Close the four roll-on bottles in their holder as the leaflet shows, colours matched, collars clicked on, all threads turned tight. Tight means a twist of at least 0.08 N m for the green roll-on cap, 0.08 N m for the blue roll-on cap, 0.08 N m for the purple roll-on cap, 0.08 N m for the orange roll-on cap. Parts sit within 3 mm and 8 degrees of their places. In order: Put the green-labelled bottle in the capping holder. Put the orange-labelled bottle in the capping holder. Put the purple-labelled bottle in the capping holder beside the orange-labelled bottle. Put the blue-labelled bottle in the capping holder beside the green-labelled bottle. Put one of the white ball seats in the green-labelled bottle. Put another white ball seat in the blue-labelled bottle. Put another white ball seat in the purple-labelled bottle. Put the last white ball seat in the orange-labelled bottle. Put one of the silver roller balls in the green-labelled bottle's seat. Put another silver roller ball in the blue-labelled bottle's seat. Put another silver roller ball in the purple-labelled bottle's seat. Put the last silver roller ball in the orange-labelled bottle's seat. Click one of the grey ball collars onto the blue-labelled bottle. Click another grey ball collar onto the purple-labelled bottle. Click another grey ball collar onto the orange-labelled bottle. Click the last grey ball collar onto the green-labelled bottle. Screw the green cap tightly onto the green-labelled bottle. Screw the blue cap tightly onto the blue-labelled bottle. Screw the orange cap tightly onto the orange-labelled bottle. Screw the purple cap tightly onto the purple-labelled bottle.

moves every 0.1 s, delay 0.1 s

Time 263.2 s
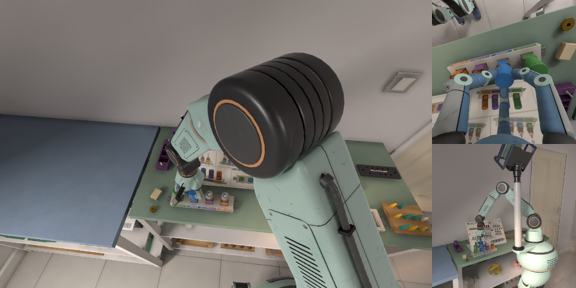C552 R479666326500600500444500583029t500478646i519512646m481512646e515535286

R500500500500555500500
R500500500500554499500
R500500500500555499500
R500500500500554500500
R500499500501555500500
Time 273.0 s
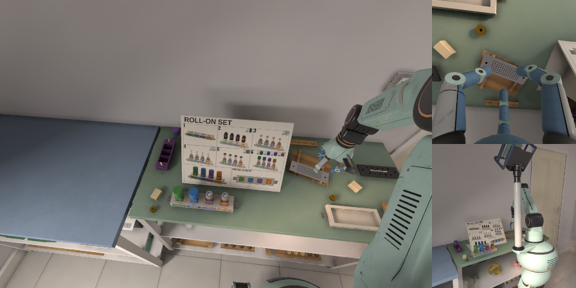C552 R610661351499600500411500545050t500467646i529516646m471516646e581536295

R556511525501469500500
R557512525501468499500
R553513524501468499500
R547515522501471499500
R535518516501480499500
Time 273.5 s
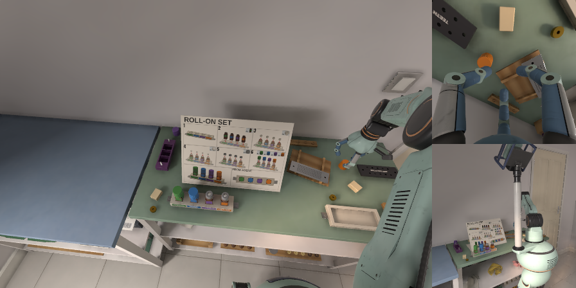C552 R640667364499600499401499487050t500467646i529516646m471516646e597556302

R519519509501491499500
R508512504
R502504502
hold
R500500500500500500500
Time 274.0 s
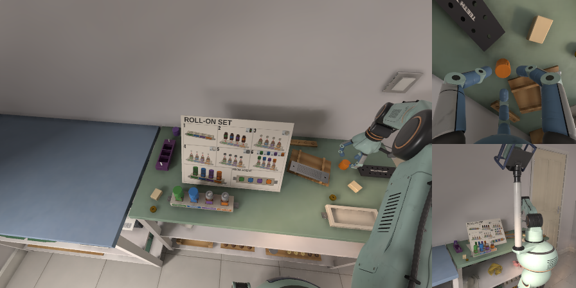C552 R648673368500600500403500474050t500467646i529516646m471516646e603569305

R500500500
hold
R500502501
R500509502
R500516502
R500519501
R500517501
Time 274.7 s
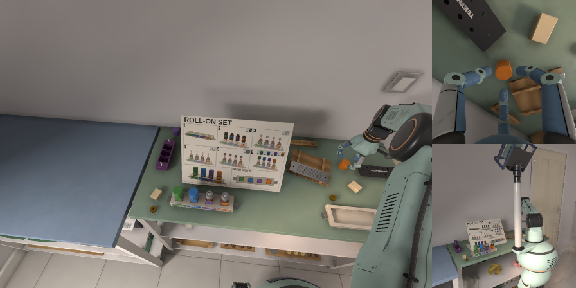C552 R648677368500600500403500474050t500467646i529516646m471516646e604572306

R500510500
hold
hold
Rt500504500i496498500m504498500
hold
Rt500504500m504498500
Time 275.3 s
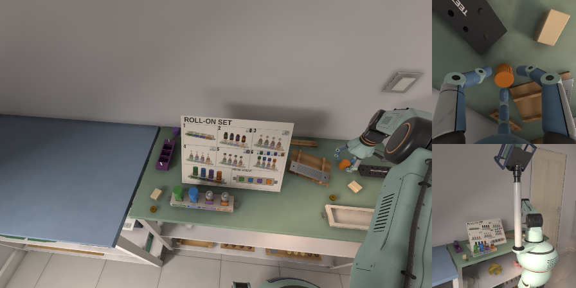C552 R648682369500600500403500474049t500467646i529516646m472516646e604575307

Rt500504500i496498500m504498500
Rt500504500i496498500m504498500
Rt500504500m504498500
Rt500504500i496498500m504498500
Rt500504500i496498500m504498500
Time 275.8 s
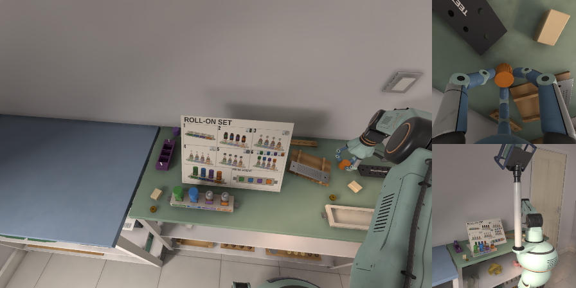C552 R648682369500600500403500474036t500474646i523513646m478513646e604575307

Rt500504500m504498500
Rt500501500i499499500m501499500
Rt500503499i495497498m505497498
Rt500506497i491495496m508495496
R500499500
R500493500t500507497i491494496m509495496
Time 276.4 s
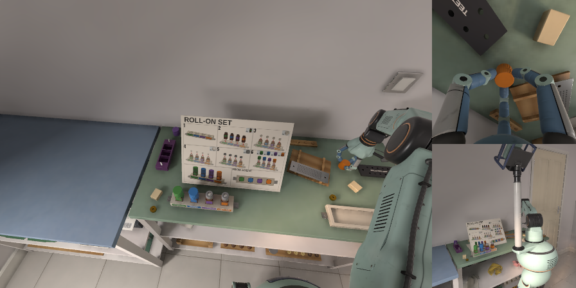C552 R648681369500600500403500474031t500476647i521512647m480512647e604575307

R500487500t500507498
R500484500
R500484500
R501489500
hold
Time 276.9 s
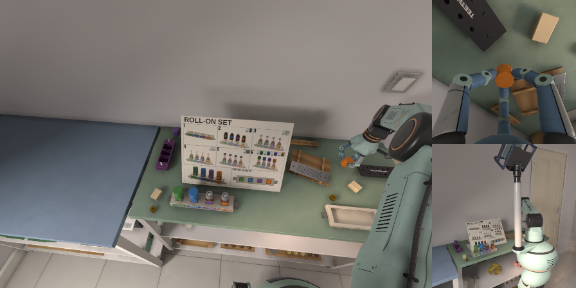C552 R648675369500600500403500474030t500477646i520512646m481511646e604571306

hold
hold
R488492497500497500500
R476484493500495500500
R468476489500491500500
